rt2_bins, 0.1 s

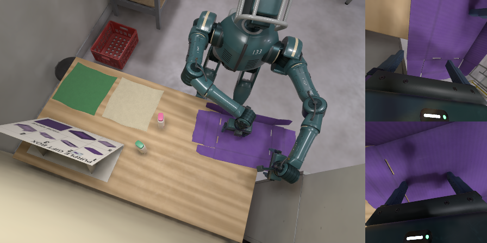R 450 98 838, -1 0 -100, -11 99 0, 101. L 548 290 867, -38 -4 -92, -92 -10 38, 107. Base. Camera 867 -98 1883, -34 -6 -94, -32 94 5

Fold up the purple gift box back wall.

0 128 128 129 128 128 128 21 128 128 128 128 128 128 6 128 128 128
